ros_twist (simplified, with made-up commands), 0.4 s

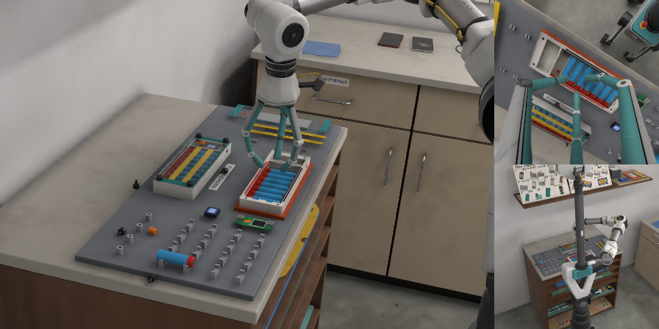R 495 -243 70, 1 -13 -99, -4 99 -13, 38, tips 0 -26 199, 23 13 200, -22 13 200. Base. Camera 110 1169 757, 27 -86 -43, -94 -33 7

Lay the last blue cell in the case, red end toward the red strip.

twist: {linear: {x: 0.041, y: 0.269, z: -0.001}, angular: {x: 0.09, y: 0.02, z: -0.02}}
gripper: {position: 0.038}
thumb: {thumb_x: 0.000, thumb_y: 0.000, thumb_z: 0.000}
index: {index_x: 0.000, index_y: 0.000, index_z: 0.000}
middle: {middle_x: 0.000, middle_y: 0.000, middle_z: 0.000}
cmd_vel: {linear: {x: 0.000, y: 0.000}, angular: {z: 0.000}}
